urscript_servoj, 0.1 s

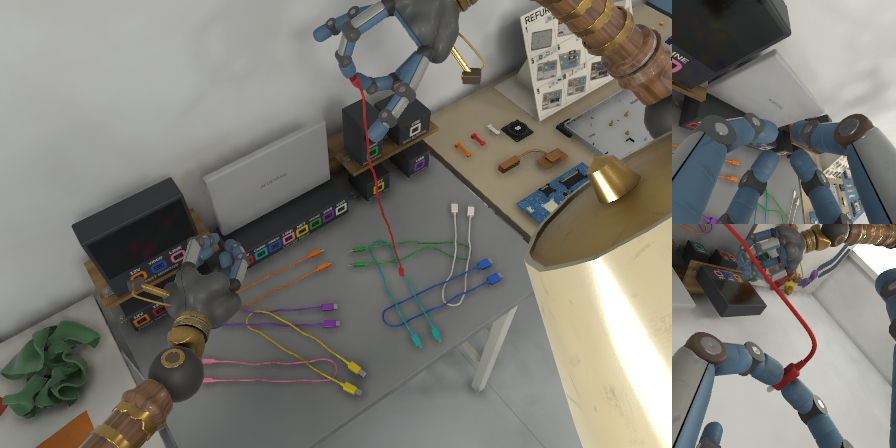R joints 52 85 -50 106 115 -74 -19, 666 -110 632, 22 82 -53, 10 52 85, 5, tips 0 -14 161, 116 0 177, 0 10 161, -116 0 177. L joints 66 86 -111 124 -13 -23 -67, 750 140 297, 78 -58 -25, 38 11 92, 24, tips 0 22 179, 22 0 179, 0 -22 179, -22 0 179. Torso joints 351. Base. Camera 88 262 1184, 52 -30 -80, -55 -83 -5
servoj([0.9032, 1.4832, -0.8736, 1.8433, 2.0036, -1.2939, -0.3230]) # right
rq_move(248) # right
set_thumb([0.000, -0.014, 0.161]) # right
set_index([0.116, 0.000, 0.177]) # right
set_middle([0.000, 0.010, 0.161]) # right
set_ring([-0.116, 0.000, 0.177]) # right
servoj([1.1454, 1.5067, -1.9299, 2.1642, -0.2280, -0.4093, -1.1776]) # left
rq_move(223) # left
set_thumb([0.000, 0.022, 0.179]) # left
set_index([0.022, 0.000, 0.179]) # left
set_middle([0.000, -0.022, 0.179]) # left
set_ring([-0.022, 0.000, 0.179]) # left
set_torso([0.351])
set_base([0.000, 0.000, 0.0000])

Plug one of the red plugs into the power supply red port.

rq_move(255) # right
set_thumb([0.000, -0.005, 0.154]) # right
set_index([0.117, 0.000, 0.177]) # right
set_middle([0.000, -0.004, 0.149]) # right
set_base([0.000, 0.000, 0.0003])
